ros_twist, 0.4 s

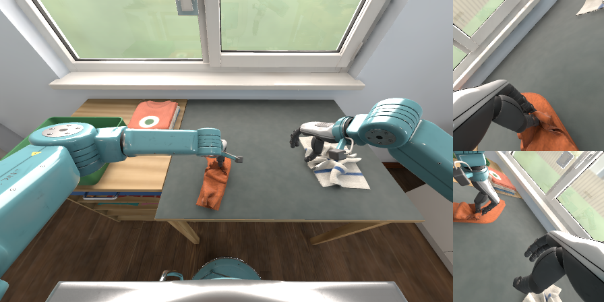R 470 -239 913, 0 0 -100, 93 38 0, 46, tips 15 16 125, 21 77 125, 4 78 125. L 511 23 792, -10 1 -99, -99 12 10, 0, tips 15 -35 125, 22 -50 125, 3 -49 125. Base. Head 0 52. Camera 170 0 1292, 62 0 -78, 0 -100 0

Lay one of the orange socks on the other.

right_twist: {linear: {x: 0.000, y: 0.000, z: 0.000}, angular: {x: 0.00, y: 0.00, z: 0.00}}
right_gripper: {position: 0.046}
right_thumb: {thumb_x: 0.000, thumb_y: 0.000, thumb_z: 0.000}
right_index: {index_x: 0.000, index_y: 0.000, index_z: 0.000}
right_middle: {middle_x: 0.000, middle_y: 0.000, middle_z: 0.000}
left_twist: {linear: {x: 0.000, y: 0.000, z: 0.002}, angular: {x: 0.00, y: 0.00, z: 0.00}}
left_gripper: {position: 0.040}
left_thumb: {thumb_x: -0.016, thumb_y: 0.164, thumb_z: 0.064}
left_index: {index_x: 0.011, index_y: -0.139, index_z: 0.045}
left_middle: {middle_x: -0.002, middle_y: -0.103, middle_z: 0.023}
cmd_vel: {linear: {x: 0.000, y: 0.000}, angular: {z: 0.000}}
head: {pan: 0.00, tilt: 0.00}
